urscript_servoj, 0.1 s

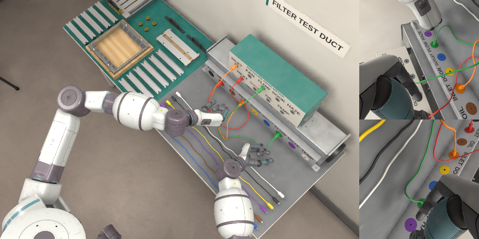R joints 130 40 -100 93 31 -55 -14, 989 -216 92, 70 -62 -36, 53 78 -33, 10, tips 21 36 153, 24 80 155, 9 54 93. L joints 140 34 -95 97 43 -54 -10, 958 68 245, 79 43 -45, -42 90 12, 10, tips 21 -37 153, 23 -79 155, 8 -55 93. Torso joints 269. Base. Camera 546 -370 1479, 18 37 -91, 75 -65 -12
servoj([2.2614, 0.7014, -1.7426, 1.6253, 0.5473, -0.9600, -0.2414]) # right
rq_move(234) # right
set_thumb([0.021, 0.036, 0.153]) # right
set_index([0.024, 0.080, 0.155]) # right
set_middle([0.009, 0.054, 0.093]) # right
servoj([2.4366, 0.6010, -1.6624, 1.6909, 0.7582, -0.9488, -0.1790]) # left
rq_move(234) # left
set_thumb([0.021, -0.037, 0.153]) # left
set_index([0.023, -0.079, 0.155]) # left
set_middle([0.008, -0.055, 0.093]) # left
set_torso([0.269])
set_base([0.000, 0.000, 0.0000])

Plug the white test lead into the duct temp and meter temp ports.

servoj([2.2391, 0.6986, -1.7284, 1.6475, 0.4542, -1.0825, -0.0915]) # right
set_index([0.023, 0.080, 0.155]) # right
set_middle([0.009, 0.054, 0.092]) # right
servoj([2.4124, 0.6118, -1.6761, 1.7191, 0.6396, -1.0802, -0.0196]) # left
rq_move(235) # left
set_thumb([0.022, -0.036, 0.153]) # left
set_torso([0.267])
set_base([0.000, 0.000, -0.0001])
